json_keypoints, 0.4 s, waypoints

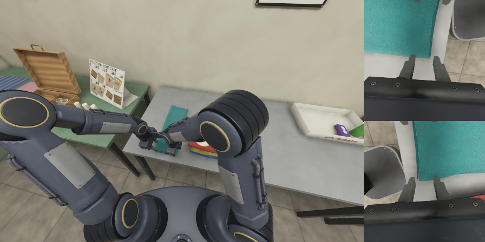R 370 54 76, 18 8 -98, 96 -22 16, 36. L 397 161 77, 12 -15 -98, -96 23 -16, 36. Base. Head 0 50. Camera 49 1 710, 64 0 -77, 0 -100 0
{"right": {"points": [348.6, 44.8, 193.7, 342.7, 60.2, 71.5, 397.0, 47.6, 80.3]}, "left": {"points": [381.8, 179.3, 194.7, 369.9, 167.3, 72.6, 423.5, 154.4, 81.4]}, "base": [0.0, 0.0, 0.000], "head": [0.001, 0.872]}

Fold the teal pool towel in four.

{"right": {"points": [342.3, 45.4, 133.5, 342.6, 60.2, 11.2, 396.4, 47.7, 22.8]}, "left": {"points": [380.4, 181.0, 133.8, 373.9, 167.6, 11.5, 427.1, 154.8, 22.8]}, "base": [0.0, 0.0, -0.001], "head": [0.002, 0.870]}
